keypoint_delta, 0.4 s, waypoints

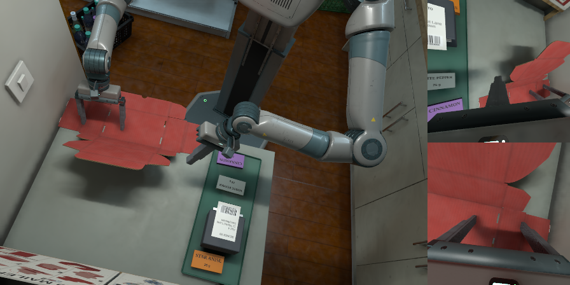R -250 1042 555, -3 95 -32, -100 0 9, 128. L 68 919 380, -49 86 -15, -87 -48 9, 0. Base. Camera 1909, 14 89 43, 99 -15 0

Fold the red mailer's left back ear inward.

R499511472506513555506513558 L457575543567524463571512462 B500500500
